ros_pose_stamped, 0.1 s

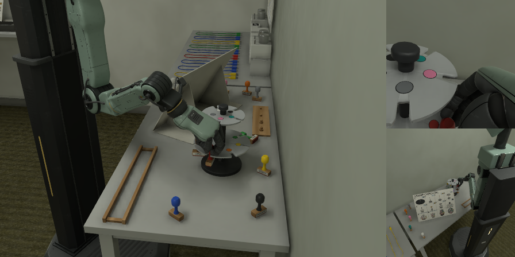R 523 19 116, 0 35 -94, 100 -1 -1, 17, tips 20 37 149, 31 73 150, 8 72 150, -13 52 67. Base. Camera 1007 -879 728, -46 75 -47, 86 52 0
pose: {position: {x: 0.5229, y: 0.0187, z: 0.1157}, orientation: {x: -0.701, y: -0.690, z: -0.125, w: 0.128}}
gripper: {position: 0.0166}
thumb: {thumb_x: 0.0197, thumb_y: 0.0367, thumb_z: 0.1486}
index: {index_x: 0.0305, index_y: 0.0726, index_z: 0.1501}
middle: {middle_x: 0.0077, middle_y: 0.0722, middle_z: 0.1497}
ring: {ring_x: -0.0133, ring_y: 0.0519, ring_z: 0.0670}
base: {forward: 0.0000, left: 0.0000, turn_left: 0.000}

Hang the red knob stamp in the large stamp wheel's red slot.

pose: {position: {x: 0.5127, y: 0.0200, z: 0.1145}, orientation: {x: -0.744, y: -0.645, z: -0.132, w: 0.115}}
gripper: {position: 0.0020}
thumb: {thumb_x: 0.0198, thumb_y: 0.0457, thumb_z: 0.1456}
index: {index_x: 0.0299, index_y: 0.0678, index_z: 0.1486}
middle: {middle_x: 0.0077, middle_y: 0.0691, middle_z: 0.1487}
